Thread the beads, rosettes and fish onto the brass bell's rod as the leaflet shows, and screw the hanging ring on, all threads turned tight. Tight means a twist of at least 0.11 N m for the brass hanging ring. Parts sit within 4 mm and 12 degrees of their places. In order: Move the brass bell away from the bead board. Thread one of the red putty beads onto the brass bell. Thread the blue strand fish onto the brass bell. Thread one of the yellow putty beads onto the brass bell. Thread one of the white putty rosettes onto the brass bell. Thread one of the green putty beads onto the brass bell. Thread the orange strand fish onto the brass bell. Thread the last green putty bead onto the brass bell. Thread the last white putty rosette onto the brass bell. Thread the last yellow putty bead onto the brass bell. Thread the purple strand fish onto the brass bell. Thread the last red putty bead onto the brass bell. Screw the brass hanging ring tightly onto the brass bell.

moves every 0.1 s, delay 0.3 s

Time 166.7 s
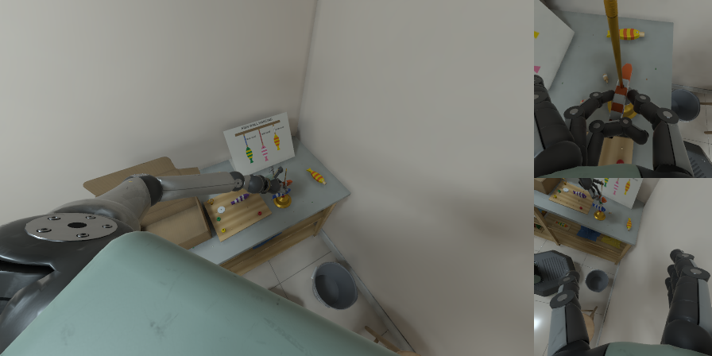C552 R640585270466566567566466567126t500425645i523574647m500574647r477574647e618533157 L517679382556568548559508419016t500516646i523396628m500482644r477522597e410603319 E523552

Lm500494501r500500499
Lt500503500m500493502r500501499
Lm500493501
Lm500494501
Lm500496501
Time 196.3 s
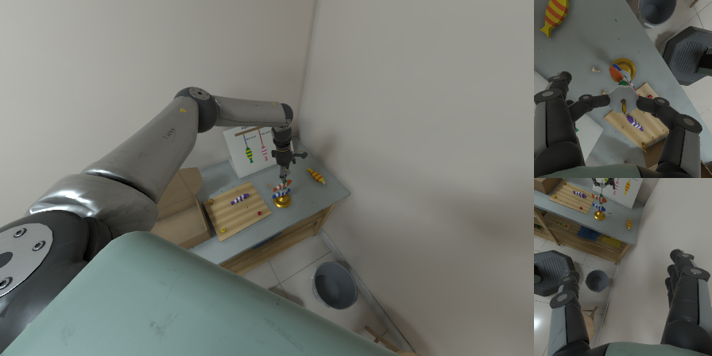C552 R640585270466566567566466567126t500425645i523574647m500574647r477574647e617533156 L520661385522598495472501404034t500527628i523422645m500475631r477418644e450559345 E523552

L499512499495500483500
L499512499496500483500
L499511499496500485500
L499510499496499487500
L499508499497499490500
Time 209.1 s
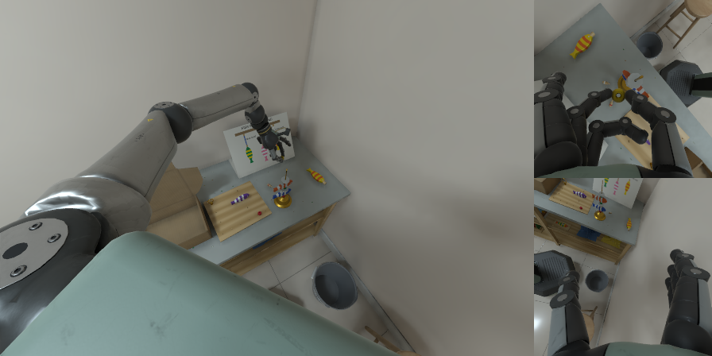C552 R640585270466566567566466567126t500425645i523574647m500574647r477574647e617533156 L514644395547587488473501404017t500512646i523416642m500477648r477522597e438565344 E523552

L507500479
L507500481
L505501486
L502504492
L500507497
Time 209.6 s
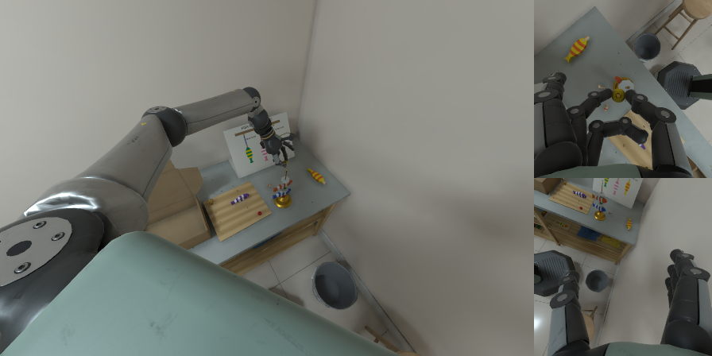C552 R640585270466566567566466567126t500425645i523574647m500574647r477574647e617533156 L518644386547587488473502404017t500512646i523416642m500477648r477522597e432568343 E523552

L499507499
L498506499
L498503499
L498501499
hold
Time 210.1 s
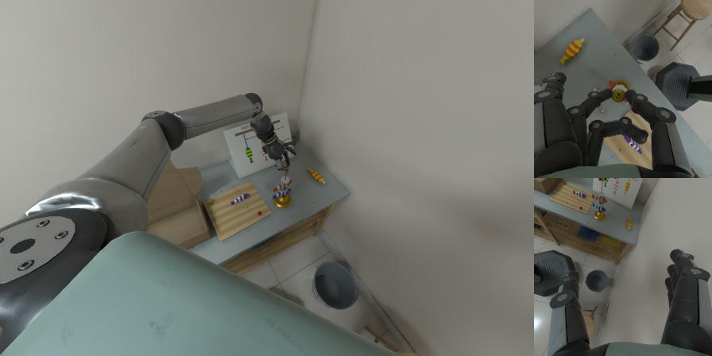C552 R640585270466566567566466567126t500425645i523574647m500574647r477574647e617534156 L519648383547587488473501404017t500512646i523416642m500477648r477522597e432570342 E523552

hold
L499510499
L499521499e507506499
L498528499
L498528500
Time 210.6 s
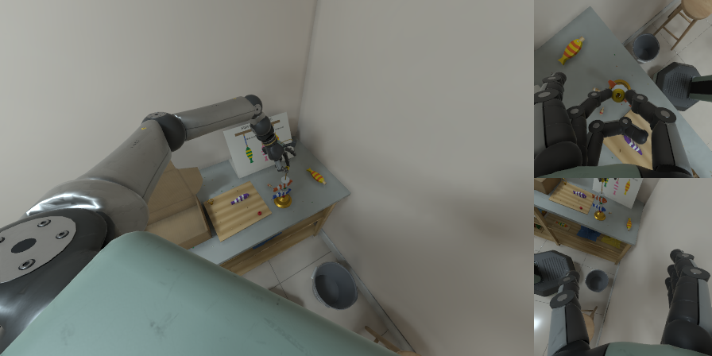C552 R640585270466566567566466567126t500425645i523574647m500574647r477574647e617534156 L519649383547587488473501404017t500512646i523416642m500477648r477522597e432570342 E523552

L499524498
L499517499
L498512499
L498508499
hold
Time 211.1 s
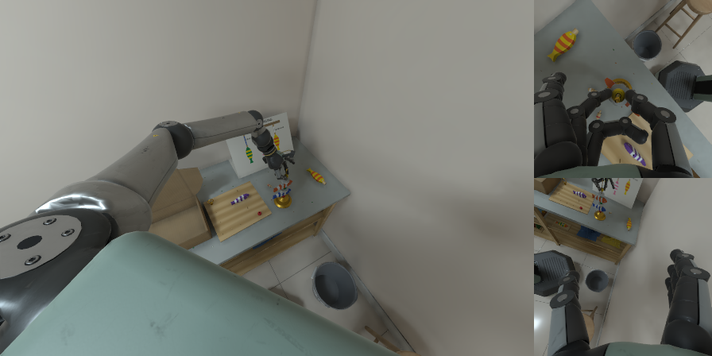C552 R640585270466566567566466567126t500425645i523574647m500574647r477574647e617534156 L519663383547587488473501404017t500512646i523416642m500477648r477522597e435576341 E523552

L499501499
hold
hold
Lt500504499m500495500
hold
hold
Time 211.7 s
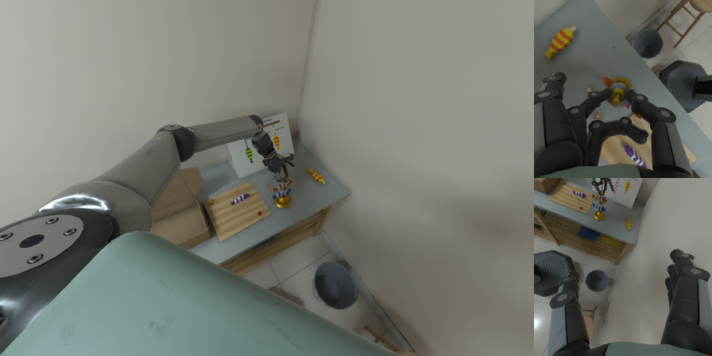C552 R640585270466566567566466567126t500425645i523574647m500574647r477574647e617534156 L519667383547587488473501404017t500512646i523416642m500477648r477522597e436578341 E523552

Lt500504499m500496500
Lt500506499m500496499
Lt500507500m500497499
Lt500506500
hold
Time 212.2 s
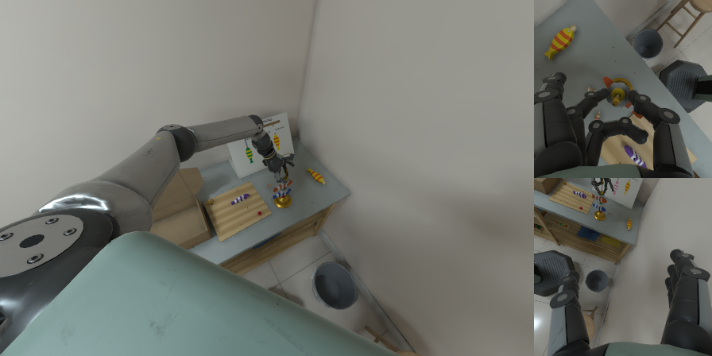C552 R640585270466566567566466567126t500425645i523574647m500574647r477574647e617534156 L519667383547587488473501404026t500515645i523416642m500472648r477522597e436578341 E523552

hold
L492487500
L485476500
L478471501500498500500
L471473501500495500500
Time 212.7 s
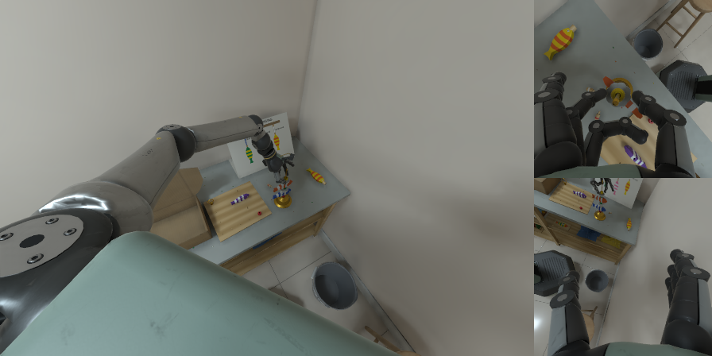C552 R640585270466566567566466567126t500425645i523574647m500574647r477574647e617534156 L519667383547587488473501404036t500522645i523416642m500469647r477522597e436578341 E523552

L459489502501489500500e458495491
L447507502501483499500e447502482
L443523500500479498500
L445532498501478498500
L448540496501478497500
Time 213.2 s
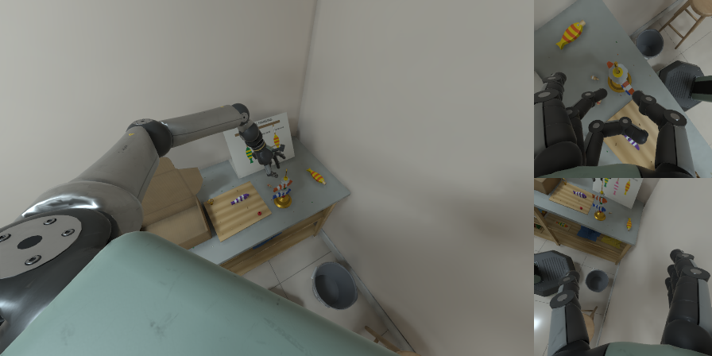C552 R640585270466565567566466567126t500425645i523574647m500574647r477574647e617534156 L505655384548588493482502402036t500523645i523416642m500469647r477522597e419573339 E523552

L454543496501479496500
L457546496501479495500
L461546495501479495500
L467542496501482495500e489514483
L473536497501485495500e494512488
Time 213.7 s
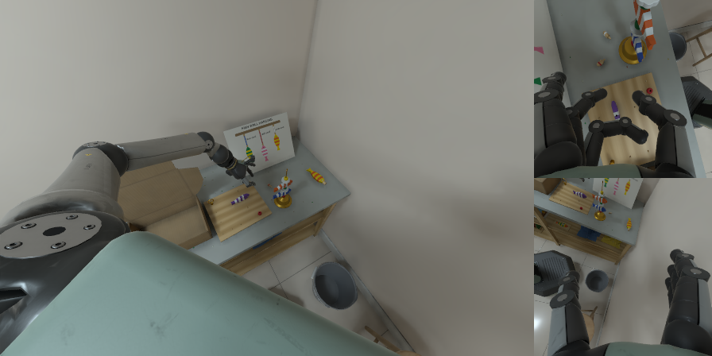C552 R640585270466566567566466567126t500425645i523574647m500574647r477574647e618534157 L475677384550585516526503404036t500523645i523416642m500469647r477522597e393582321 E523552

L482525498501490496500
L489516497501494498500
L494508499501496499500
L497503499
hold
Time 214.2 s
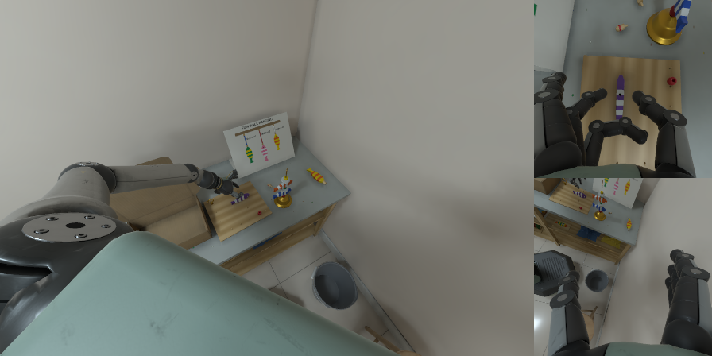C552 R640585270466566567566466567126t500425645i523574647m500574647r477574647e618534157 L461695383551581530551500414036t500523645i523416642m500469647r477522597e389587315 E523552

hold
hold
L499509499
L499519498500501500500
L500520498
L500517499
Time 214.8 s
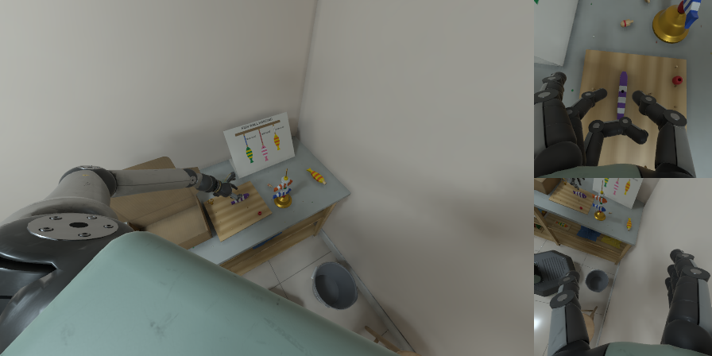C552 R640585270466566567566466567126t500425645i523574647m500574647r477574647e618534157 L459697383550580533554500416036t500523645i523416642m500469647r477522597e390589314 E523552

L499516499
L499515499
L500512499
L499509499
L499506499
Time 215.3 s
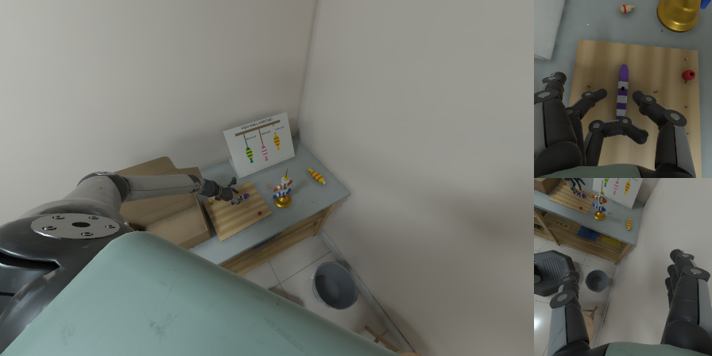C552 R640585270466566567566466567126t500425645i523574647m500574647r477574647e618534157 L459708382551580532553500415036t500523645i523416642m500469647r477522597e395596314 E523552

L499503500
hold
hold
hold
Lt500496502m500503501
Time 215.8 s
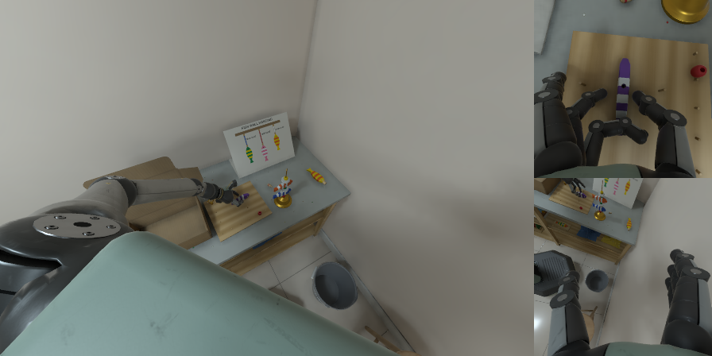C552 R640585270466566567566466567126t500425645i523574647m500574647r477574647e618534157 L459712383551580532553500415036t500523645i523416642m500469647r477522597e397598314 E523552

Lm500507499
Lt500495501m500507499
Lt500493499m500507498
Lt500492499m500507498
Lm500507498
Lm500507498
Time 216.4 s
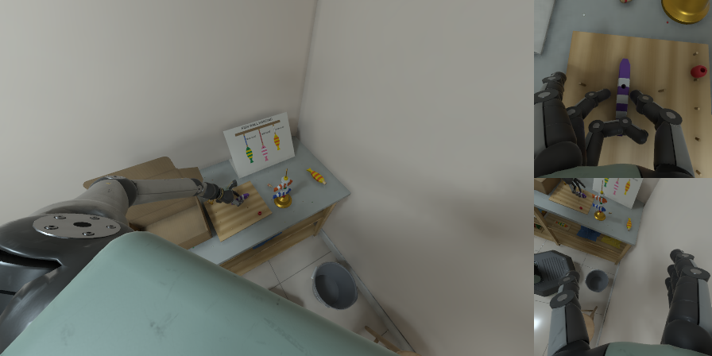C552 R640585270466566567566466567126t500425645i523574647m500574647r477574647e618534157 L459712383551580532553500415026t500519646i523416642m500475646r477522597e397598314 E523552

Lm500507498
Lt500496499m500507498
Lt500494498m500507497
Lt500492497
Lt500491497m500507498
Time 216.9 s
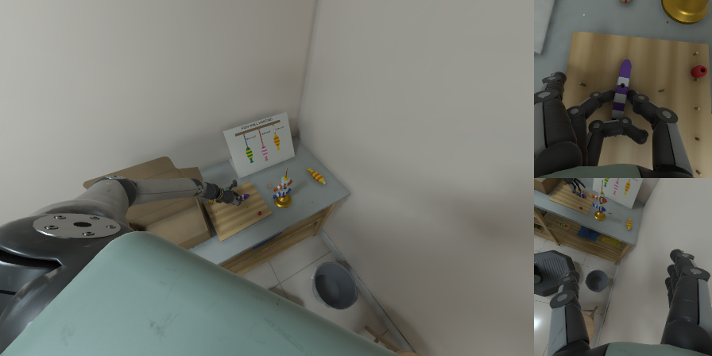C552 R640585270466566567566466567126t500425645i523574647m500574647r477574647e618534157 L459712383551580532553500415013t500513646i523416642m500482644r477522597e397598314 E523552

L499498499t500490496
L499491499t500490496
L499483500
L499477500
L501472499
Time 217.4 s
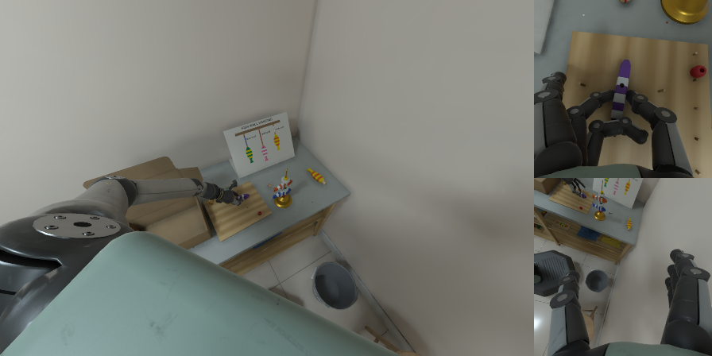C552 R640585270466566567566466567126t500425645i523574647m500574647r477574647e618534157 L459711382551580532553500415012t500511645i523416642m500482645r477522597e396597314 E523552

L509462496500501502500e486476503
L519452493499501505500e488472506
L527446490498501506500e491474507
L530445488498501505500e495478508
L531443488499502505500
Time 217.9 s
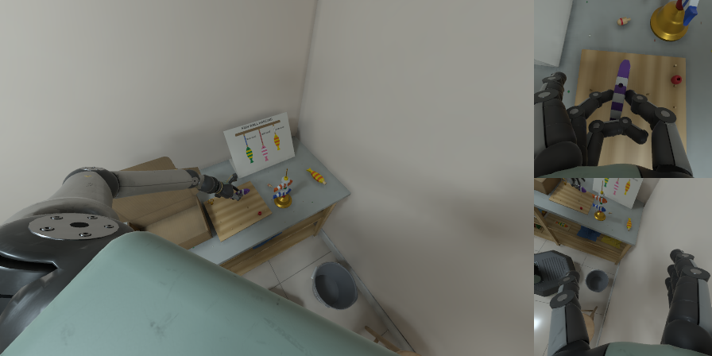C552 R640585270466566567566466567126t500425645i523574647m500574647r477574647e618534157 L464693381548582531553502415012t500510645i523416642m500481645r477522597e389586314 E523552

L532443487499502504500
L532446487
L532448489499501500500
L528457492
L523467495499501499500e513516505
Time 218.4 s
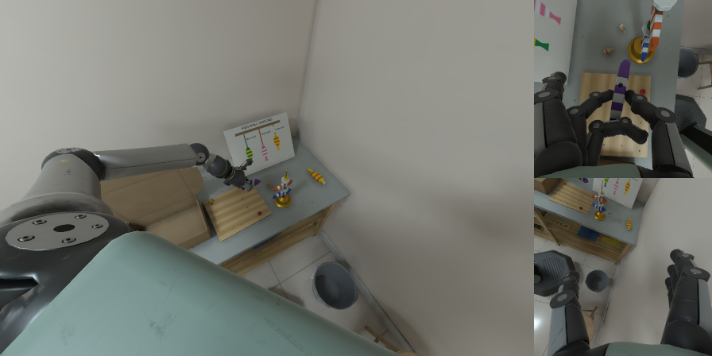C552 R640585270466566567566466567126t500425645i523574647m500574647r477574647e618534157 L479665375542586529551505414012t500510645i523416642m500481645r477522597e387577318 E523552

L520474496499502499500e515536497
L520475498500501498500e522543496
L528473509501501496500e531531506
L535476521501501495500
L531489531501501495500
